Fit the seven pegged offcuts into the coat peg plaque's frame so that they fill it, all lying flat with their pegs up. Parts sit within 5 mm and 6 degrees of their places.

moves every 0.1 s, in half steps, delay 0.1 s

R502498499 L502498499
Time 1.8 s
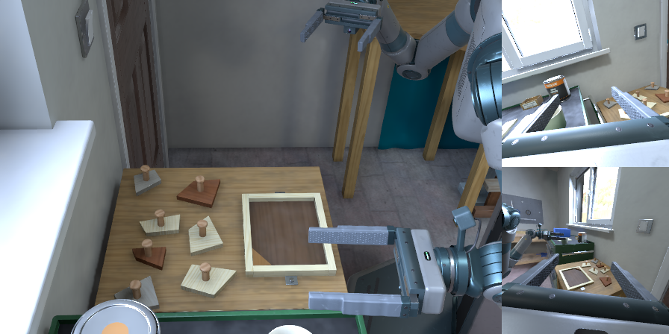C539 R549642541455507411411508546128e631698629 L524652382401507508509512599128e643709402

R502496499 L502496499
R502488499e500490500 L502488499e500490500
R502476499e502478499 L503476501e501478502
R504462501e502464499 L503462501e501464502
R504452501e500454500 L504452501e500454500
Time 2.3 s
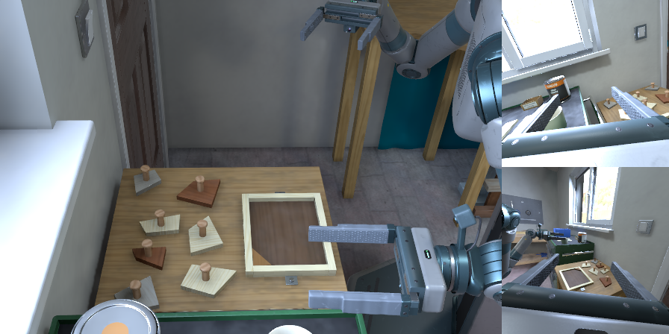C539 R548641541455507411411508546128e630697629 L524651382401507508509512599128e643708402

R504440501e494446502 L504440499e497446492
R502436499e491442505 L502436499e497442491
R502434499e491440505 L502434499e497442491
R502440499e496442501 L502440499e499444496
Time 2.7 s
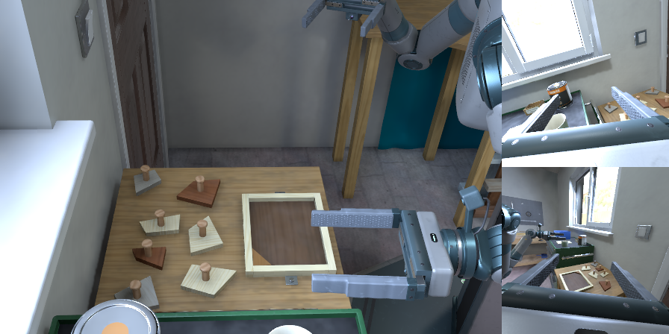C539 R549632541455507411411508546128e630689629 L524642382401507509509512599128e643699401

R502442499e498444501 L502442499e500444500
R503442501e500444500 L502442499e501444502
R502442499e500444500 L502442499e501444502
R502444499e502446499 L502444499e501446504
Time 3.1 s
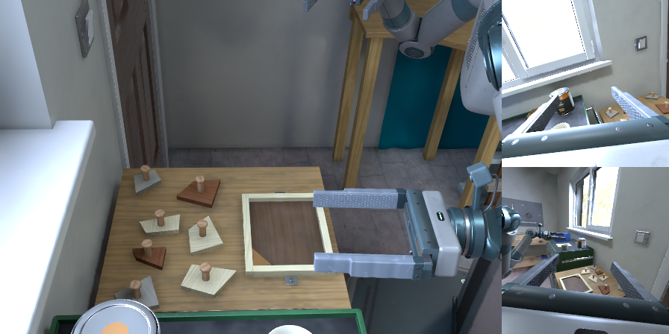C539 R549622541455507411411508546128e629679630 L524632382401507508509512599128e642690400

R502444499e502446499 L502444499e501446502
R503442501e500446500 L504444501e501446502
R504444501e502446499 L504444501e501446502
R504444501e502446499 L504444501e501446502
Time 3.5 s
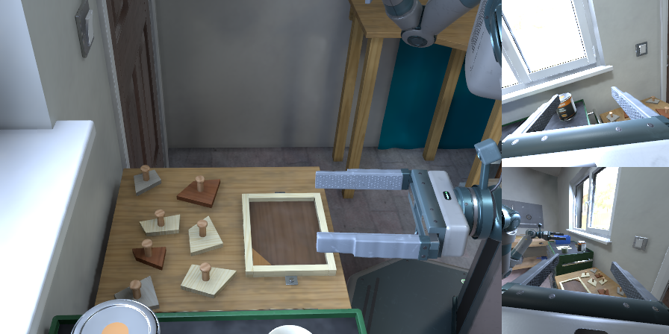C539 R548614541455507411411508546128e629670630 L524624382401507508509512599128e642681400

R504446499e502446499 L502444499e501446502
R502444499e500446500 L502444499e501446502
R502444499e500444500 L502444499e500446500
R502442499e498446501 L502444499e500446500
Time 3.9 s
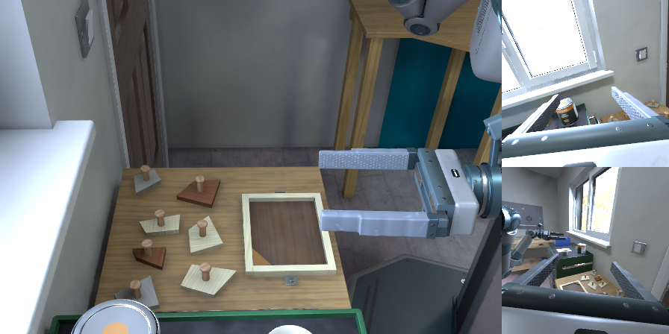C539 R549605541455507411411508546128e629661630 L524615382401507508509512599128e642672400

R502444499e500446500 L502444499e500446500
R503444501e500446500 L504444499e501446502
R504446501e502446499 L504444501e501446502
R503450501e506450498 L504450501e502448506
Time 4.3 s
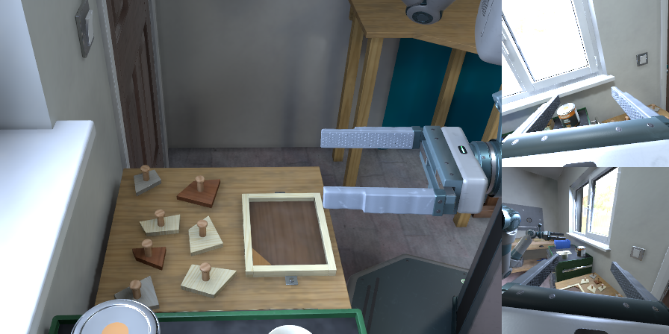C539 R549595541455507411411508546128e629652630 L524605382401507508509512599128e642663400

R502460499e511454494 L503460501e505452513
R502472499e509468495 L502472499e504466511
hold
hold
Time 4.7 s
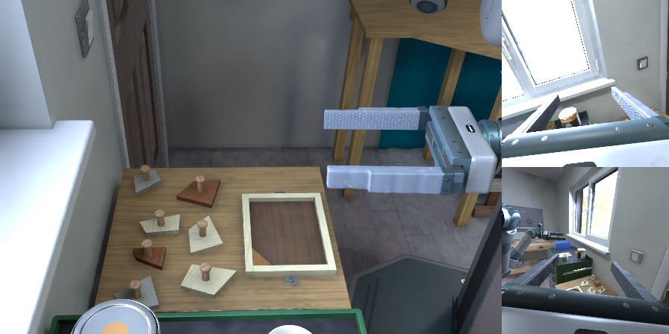C539 R548588541455507411411508546128e630644629 L524598382401507508509512599128e643655402

hold
L495504504501502497500
L487514506501504491500
L470534512502506482500
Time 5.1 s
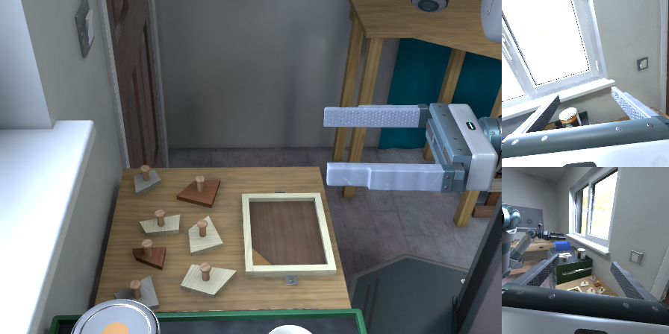C539 R548587541455507411411508546128e631644629 L524598382401507509509512599128e643654402

L455556517503508472500
L436580524503512461500
L422598531504514450500
L412610534504514444500
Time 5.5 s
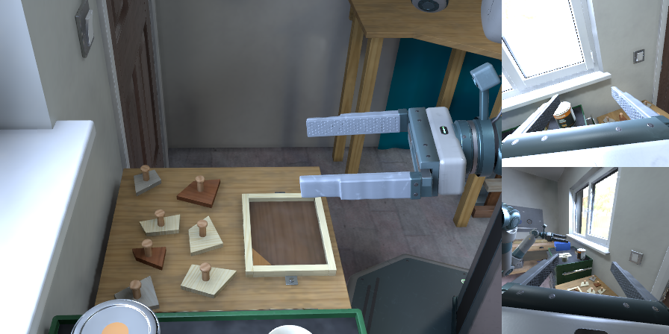C539 R549587541455507411411508546128e631643629 L517606385403521513515509598128e639652395

L409618536503512442500
L409620537501508442500
L409620537500504443491
L412618539498500446500
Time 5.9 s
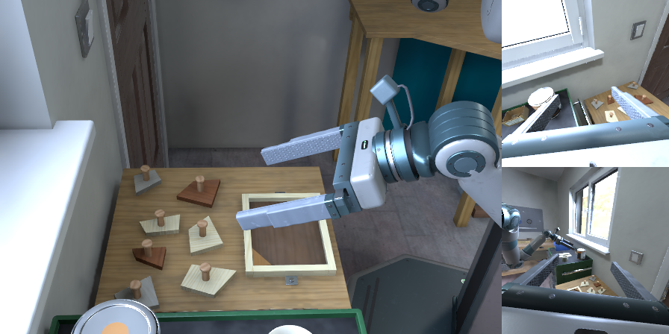C539 R548587541455507411411508546128e631643629 L501625391416549521524501597128e623646381

L412618539498496450482
L412616539496494457500
L410616539493494462483
L410614539494496470500
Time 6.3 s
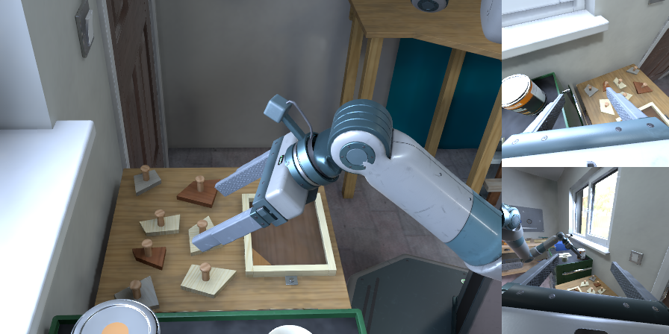C539 R548587541455507411411508546128e631643629 L486645398433572520523495597103e603640374

L408616540492496475483e392506535
L409616542492498482500e399516551
L407614543491496486487e401520563
L409614542492496488500e406522570
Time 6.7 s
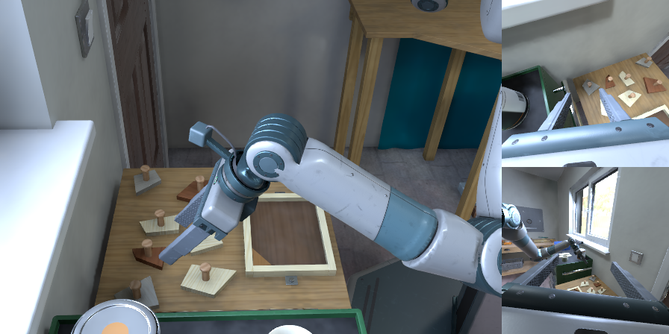C539 R548587541455507411411508546128e631643629 L470665404445582515520496598069e585640378

L410610539492494490500
L421598534495494491500
L434580529496494493500
L452558521497494497500
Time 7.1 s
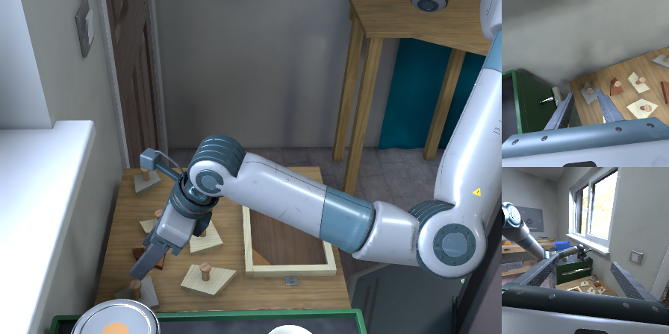C539 R548587541455507411411508546128e631643629 L455684410451587509517499599056e570643389

L468538517497496499500
hold
L494506506
hold
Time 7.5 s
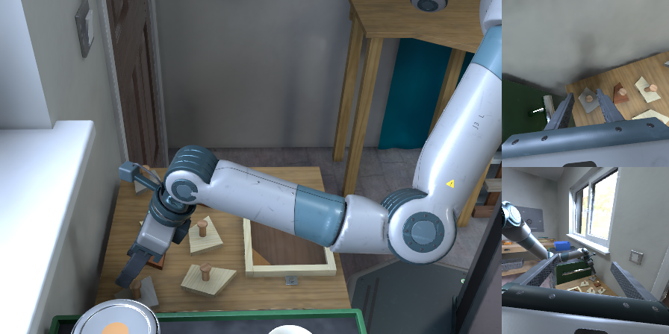C539 R548587541455507411411508546128e631643629 L449692413453588507514500599056e564644395

hold
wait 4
L503496501
L503494501
L504494501
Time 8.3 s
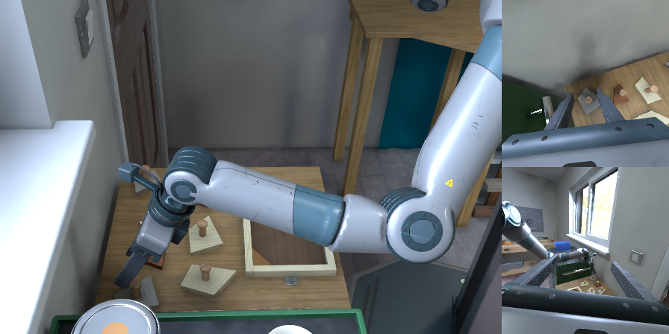C539 R549587541455507411411508546128e631643629 L448693413453588507514500599056e564644396

hold
hold
hold
L500510500
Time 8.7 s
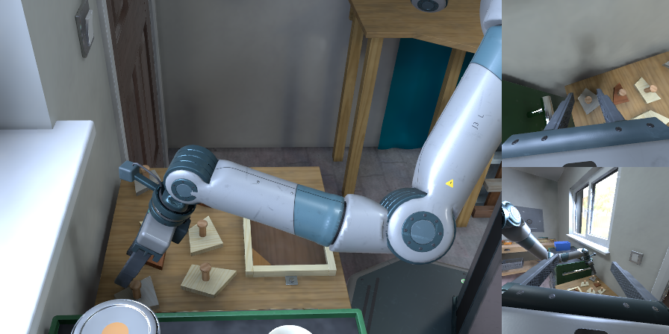C539 R549587541455507411411508546128e631643629 L449692413453588507514500599056e564644396

L500524500
L498544501
L500554500500498500488
L500558500e500514525
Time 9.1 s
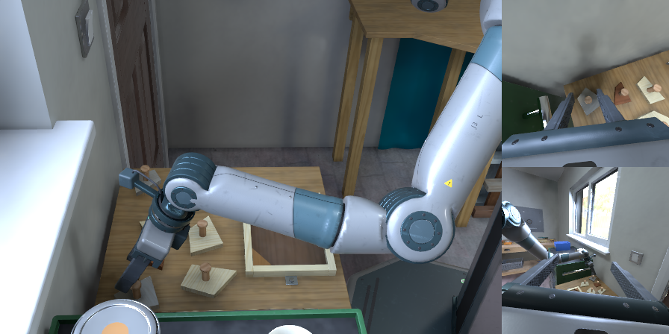C539 R549587541455507411411508546128e631643629 L448697413453588507514500599056e564645397

L503554501e500514523
L503542501500500500500e498512520
L503528501
L502514499
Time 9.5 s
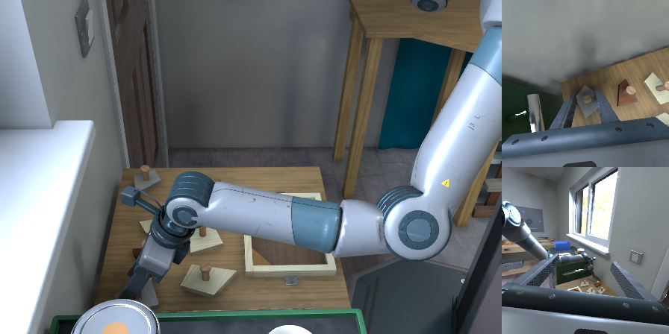C539 R548587541455507411411508546128e631643629 L448706413453588507514500599044e565647400

hold
L503500501
L503498501500500500460
L503498501500500500460
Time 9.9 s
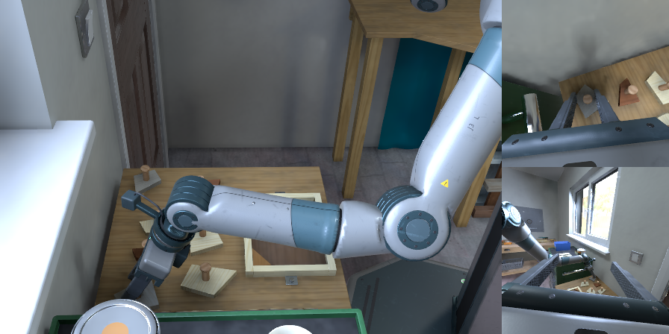C539 R549587541455507411411508546128e631643629 L448707413453588507514500599044e565647400

L503498501500500500468
hold
L502496499
L502484499
L502468499
L502446499
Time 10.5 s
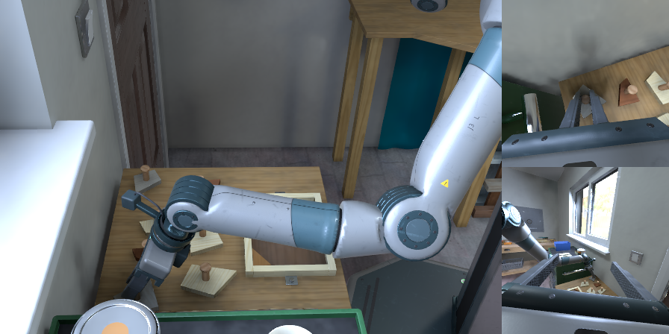C539 R548587541455507411411508546128e631644629 L448707413453588507514500599020e565647400

L503430501
L503426501
L503432501
L502452499
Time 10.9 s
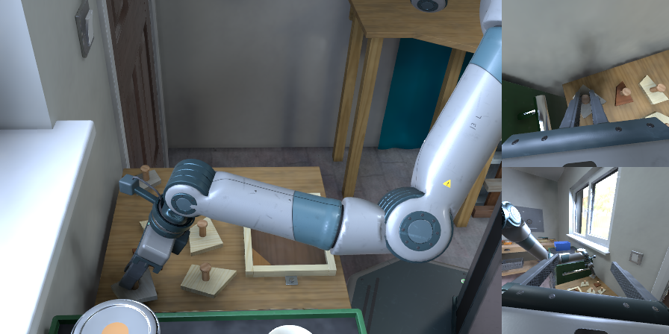C539 R549587541455507411411508546128e631644629 L448698413453588506514500599020e564645397

hold
hold
hold
hold
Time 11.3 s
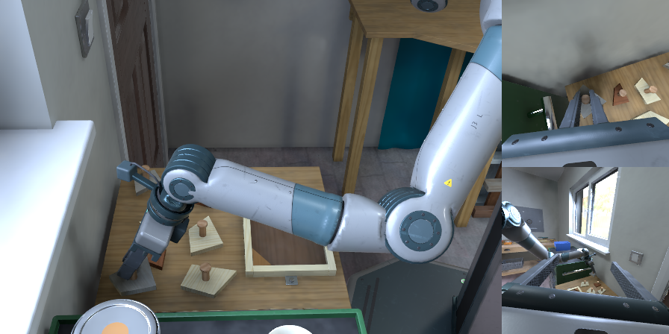C539 R548587541455507411411508546128e631644629 L448692413453588507513500599020e563644396

L510496511500504500500
L523496524500506500500e515510506
L548498547500514500500e531518504
L571498571500520500500
L594500595500526500500
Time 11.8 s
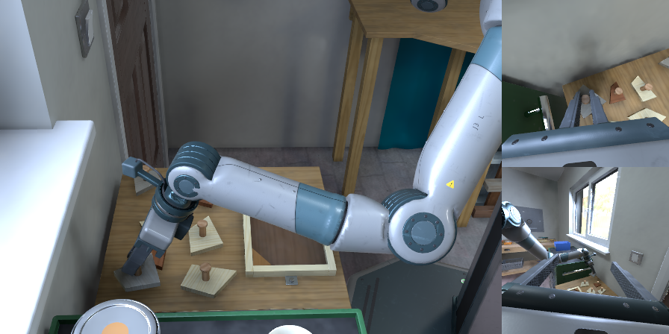C539 R548587541455507411411508546128e631643629 L450692415454588508516500599020e565645396

L608498611500530500500
L617500620502532499500
L621500624502534499500e564526501
L621500625502534499500e560524507
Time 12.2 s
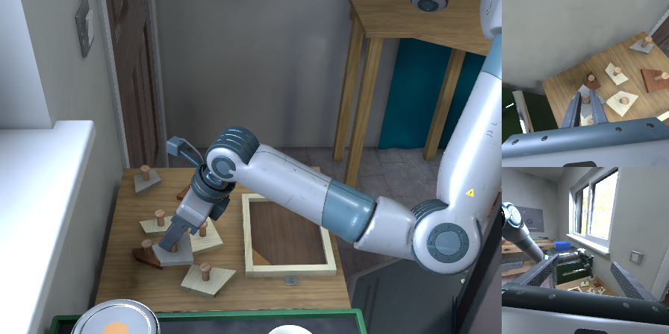C539 R549587541455507411411508546128e631643629 L467692432455588515532501595020e576649394

L621500625501536497500e554524511
L622500623501536497500
L622500623501536497500
L617504619502534499500
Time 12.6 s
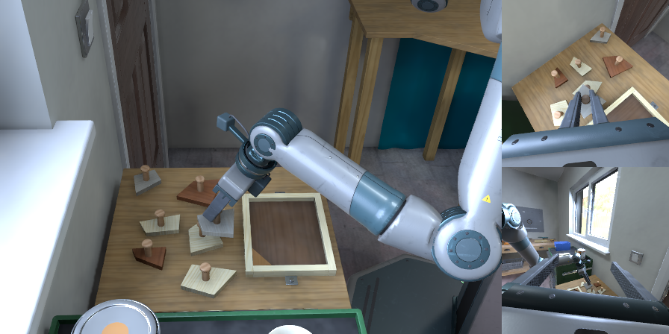C539 R549587541455507411411508546128e631643629 L487692453459588523550500587020e586653396

L610510610502530499500
L591524592502526499500
L570538569502520499500
L542540543
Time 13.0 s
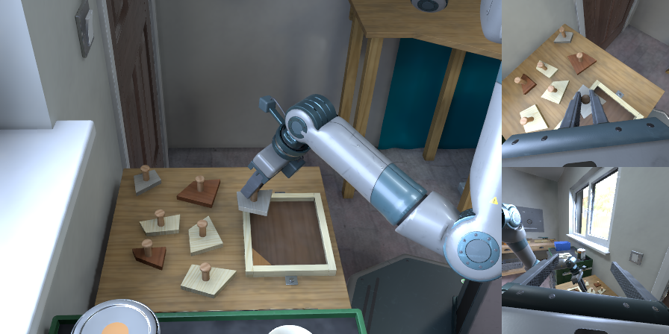C539 R549587541455507411411508546128e631643629 L506694471464588530564500577020e594656398

L524534521
L509520508500502500500
L504508501
hold
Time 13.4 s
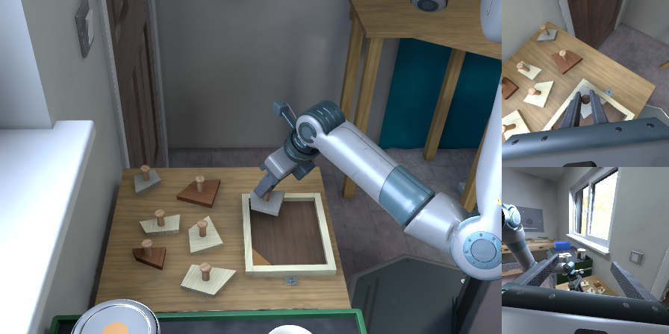C539 R549587541455507411411508546128e631643629 L511700476466588533568499573020e597658400

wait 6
L499500498
hold
hold
hold
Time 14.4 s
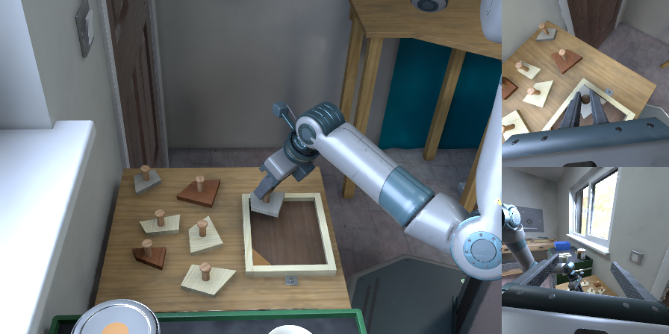C539 R549587541455507411411508546128e631643629 L511700476466588533568499573020e597658400

hold
L503498501
L501502504
L501506504502500499500
L501510504
L503512501
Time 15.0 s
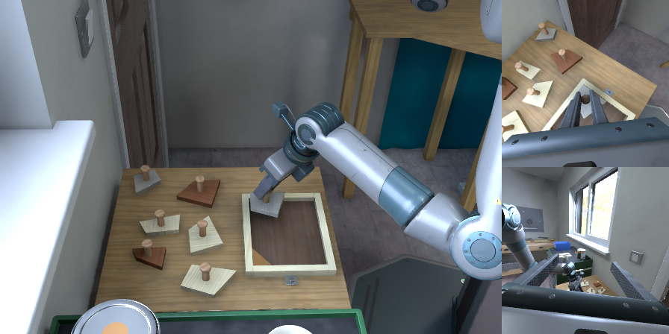C539 R549587541455507411411508546128e631643629 L511701476466588533568499573020e597658400

L502514499e507504508
L504514499
L502512499
L501512502
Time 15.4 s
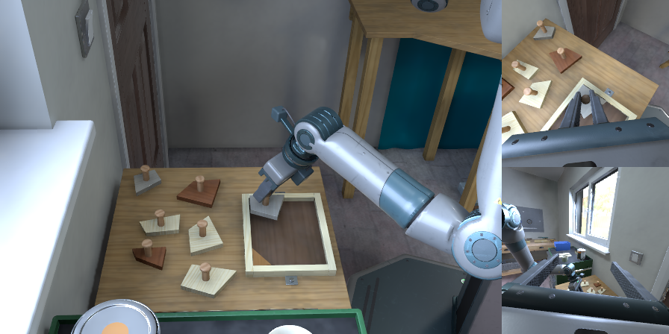C539 R549587541455507411411508546128e631643629 L511703477466588533568499573020e598658401

L499510503
L497508503
L497506503
hold
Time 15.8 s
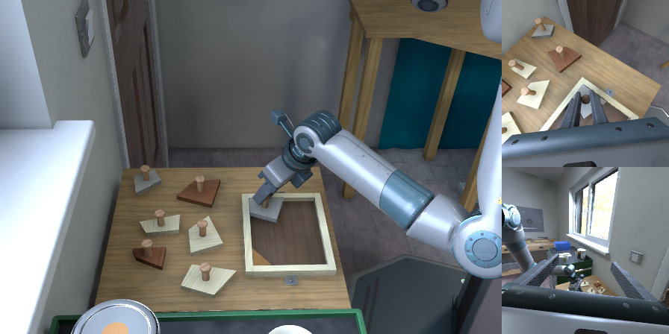C539 R549587541455507411411508546128e631643629 L510705477466588533568499573020e599659402

hold
L500500500500500500518
R502498499
hold
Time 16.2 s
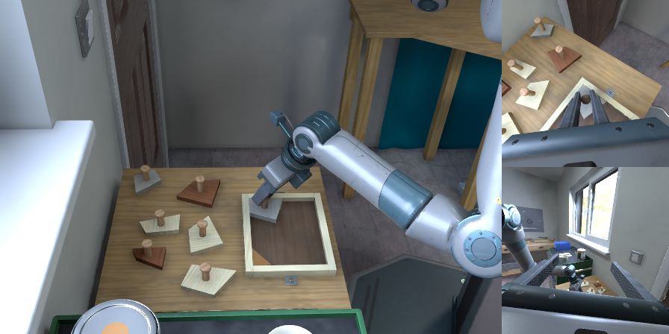C539 R549587541455507411411508546128e631643629 L510706477466588533568499573037e598659402

L502492499
L504482499
L503466497
L501452497500498500500
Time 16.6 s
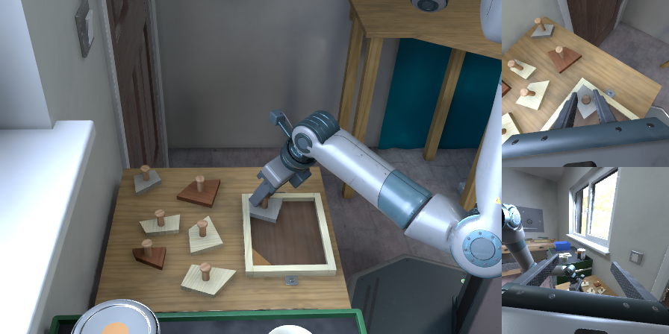C539 R549587541455507411411508546128e631643629 L510705477466588533568498573038e598659402

L494450487500488500500
L486460473497472499500
L475476452497452497500
L467490433496432495500
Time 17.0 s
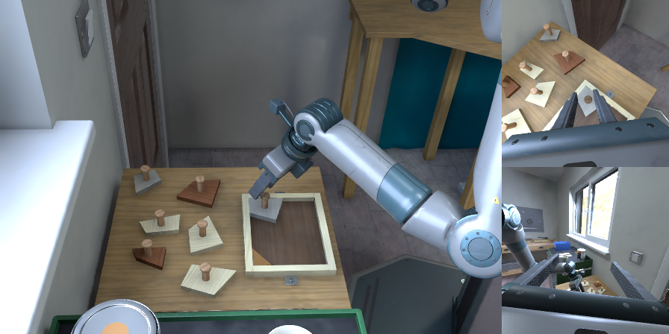C539 R549587541455507411411508546128e631643629 L509698475465588531564499577038e597659402

L460496421496420493511e478502510
L460498421497418492500e433466453
L459498419496420495500e401438414
L458498413498416494507e394434420
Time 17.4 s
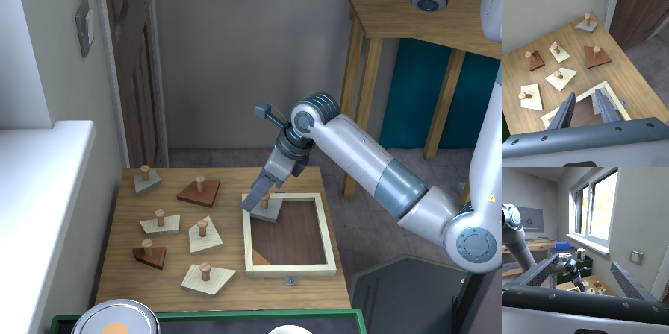C539 R549587541455507411411508546128e631643629 L503697464459590513528498596049e594659404

L454500404499406492500e403446453
L450498397501396491500e414462485
L448498393503392490500e414464496
L450496392503390490500e408454491
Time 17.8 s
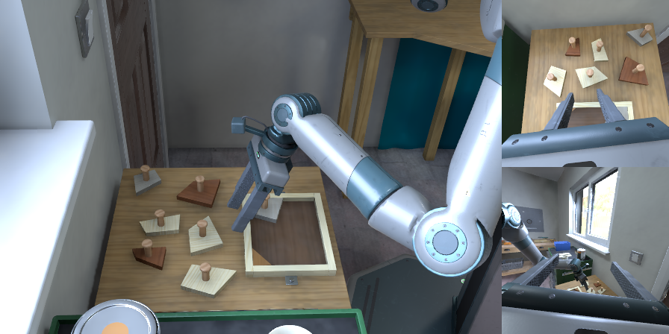C539 R548587541455507411411508546128e631643629 L495697449462592492477499597056e578650394

L451496394506390492500e403442482
L453496400506398494500e410436478
L461498416506412494500e423440480
L472498438505434496500e442450484
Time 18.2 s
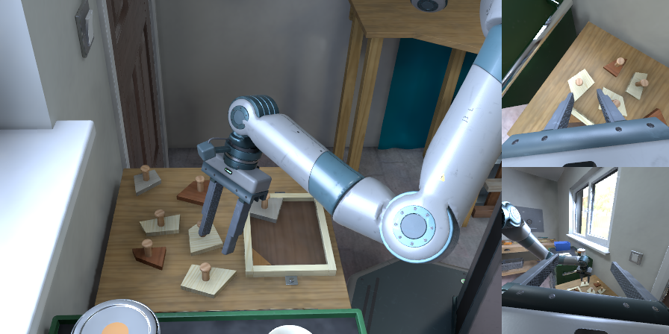C539 R549587541455507411411508546128e631643629 L487697434475594476429500571056e564642392

L484500461504458499500e463464490
L493500479500478500500e478478493
hold
hold
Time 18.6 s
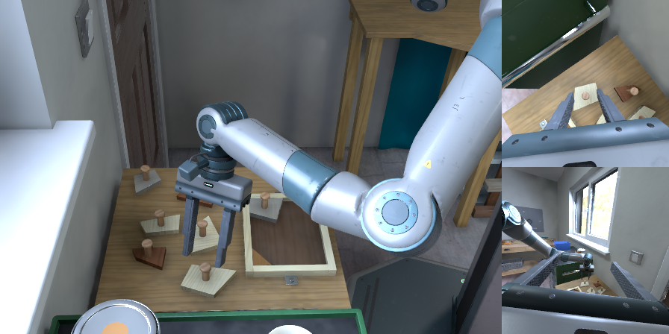C539 R548587541455507411411508546128e631643629 L482698424487595471408500540056e556635389

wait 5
L503498501
hold
hold
L505512502502500499500e495494498
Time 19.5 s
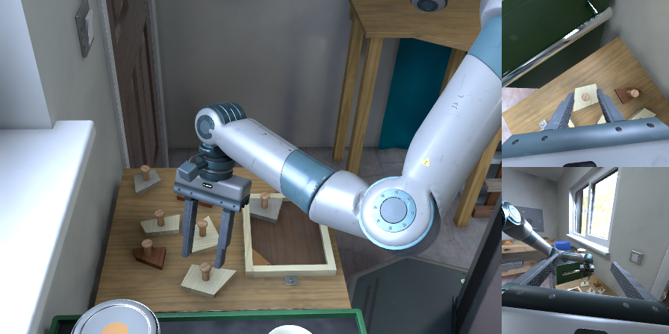C539 R549587541455507411411508546128e631643629 L482698424488595471408500539056e556634389

L507528502502498499488e493488492
L509540501e490482489
L506540500e489482491
L504532501e490488497
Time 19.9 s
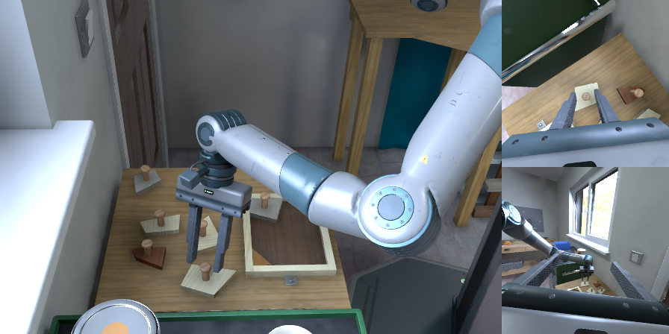C539 R549587541455507411411508546128e631643629 L482703424488595471408500538044e555633388

L502522499
hold
hold
L503500501
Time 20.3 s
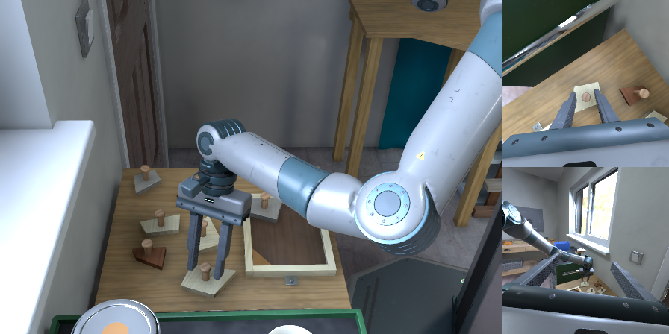C539 R549587541455507411411508546128e631643629 L483706424488595471407500538044e554631387

L503498501500500500460
L503498501500500500460
L502498499500500500460
L502498499500500500479
L502496499
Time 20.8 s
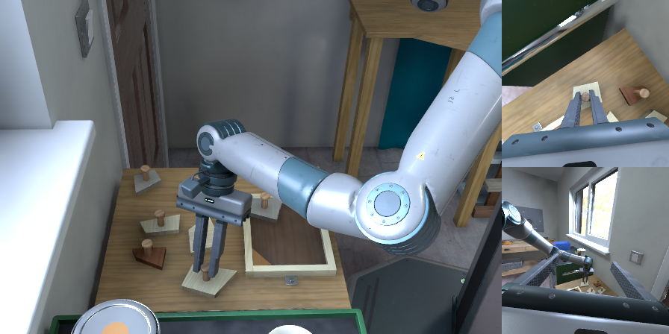C539 R549587541455507411411508546128e631643629 L483707424488595471407500538020e554631388

L502484499
L502468499
L503446501
L501430502e483468481
L503426501e475456477
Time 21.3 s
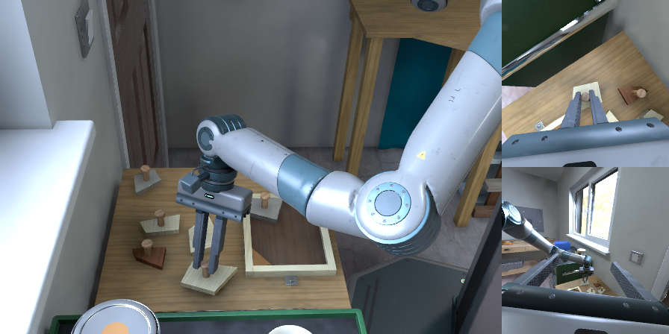C539 R548587541455507411411508546128e631643629 L483703424488595471407500538020e554630386

L502432499e476458479
L504454499
hold
L502490499500500500500
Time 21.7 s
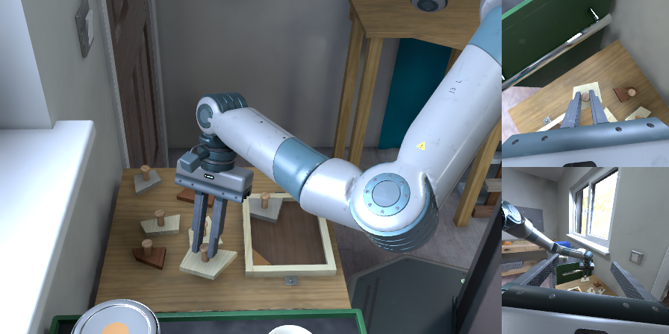C539 R549587541455507411411508546128e631643629 L483692424488595471408500538020e550624383

hold
hold
hold
L506496506500508500500
L513494513500520500500
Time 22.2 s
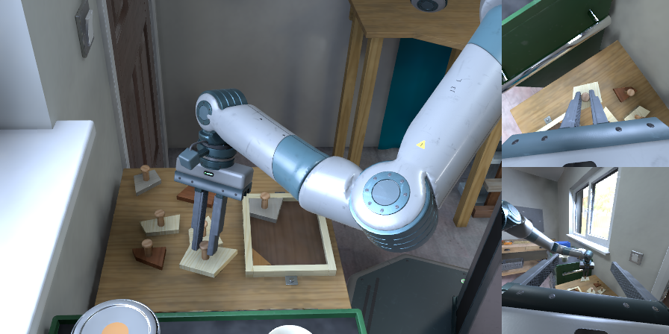C539 R549587541455507411411508546128e631643629 L483691424488595471408500538020e550623382

L526492525500540500500
L536492538500558500500
L548494553500578500500
L557496561500592500500
